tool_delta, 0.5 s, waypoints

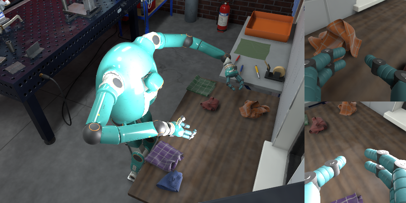R 152 1081 883, 71 57 41, 51 -1 -86, 30, tips 0 -24 146, 12 23 147, -12 23 147. L 517 1192 1319, 21 43 -88, -97 0 -23, 31, tips 0 24 146, 12 -24 147, -12 -23 147. Base. Camera 2078, -3 70 71, 100 4 0

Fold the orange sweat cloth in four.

R499500500500500500501t500500500i500499500m500500500 L472498577500512500499t500499500i500500500m500500500 B500500500
